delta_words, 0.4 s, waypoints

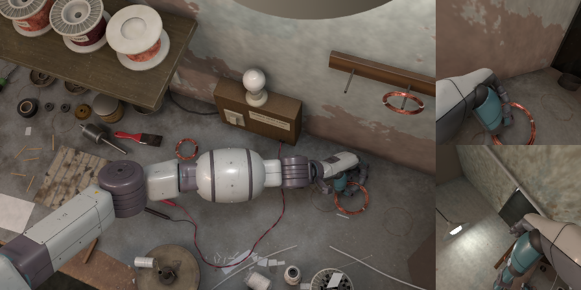R -57 626 -252, -10 17 98, 97 -21 14, 119, tips 21 -14 152, 30 130 154, 6 130 155. L 208 1417 410, 47 80 -36, -61 0 -80, 0, tips 25 -45 133, 27 -68 135, 8 -56 79. Camera 1417, -13 92 37, 99 14 0

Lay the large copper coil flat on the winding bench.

R right 0 L up 2 tipaway 0t500501500i500499500m500500500
